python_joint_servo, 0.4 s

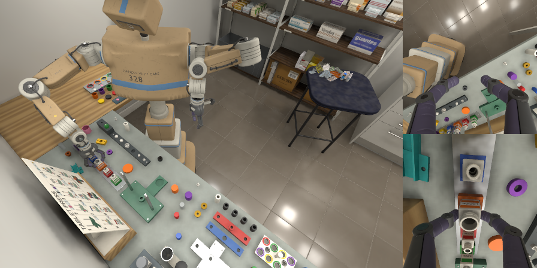R joints 81 45 -115 96 -52 -10 -2, 377 -305 48, 8 10 -99, -77 63 0, 30, tips 0 -24 145, 0 23 146. L joints 130 38 -113 135 -70 23 27, 286 245 301, 1 0 -100, 93 36 1, 37, tips 0 27 146, 0 -27 147. Torso joints 613. Base. Camera 944 227 1081, -60 4 -80, 2 100 4
right.servo_j([1.406, 0.781, -2.000, 1.680, -0.904, -0.177, -0.031])
right.gripper.move(0.030)
right.move_thumb(0.000, -0.024, 0.145)
right.move_index(0.000, 0.023, 0.146)
left.servo_j([2.264, 0.656, -1.968, 2.364, -1.222, 0.398, 0.470])
left.gripper.move(0.037)
left.move_thumb(0.000, 0.027, 0.146)
left.move_index(0.000, -0.027, 0.147)
torso.move(0.613)
base.move(0.000, 0.000, 0.000)

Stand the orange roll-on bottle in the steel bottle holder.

right.servo_j([1.424, 0.791, -1.993, 1.703, -0.924, -0.174, -0.019])
right.gripper.move(0.039)
right.move_thumb(0.000, -0.029, 0.146)
right.move_index(0.000, 0.028, 0.146)
